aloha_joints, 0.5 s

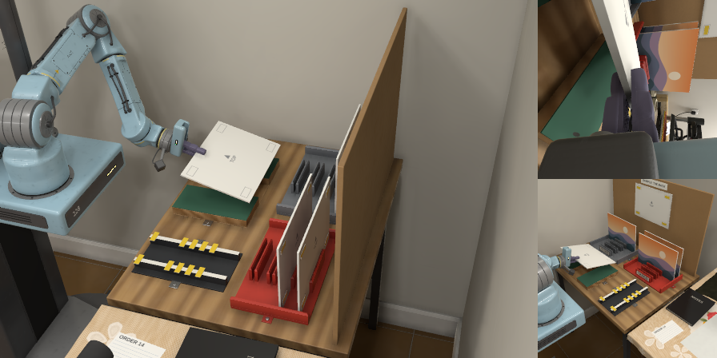R joints -99 75 -38 135 72 -55 -35, 385 285 121, 96 1 -27, 27 0 96, 4. Torso joints 581. Base. Camera 1090 -1111 1181, -27 75 -60, 95 31 -4
[-1.726, 1.306, -0.664, 2.355, 1.252, -0.955, -0.618, 0.05, 0.581, 0.000, 0.000, 0.000]

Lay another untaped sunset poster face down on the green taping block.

[-1.810, 1.631, -0.531, 2.106, 1.814, -1.155, -0.706, 0.00, 0.582, 0.000, 0.000, 0.000]
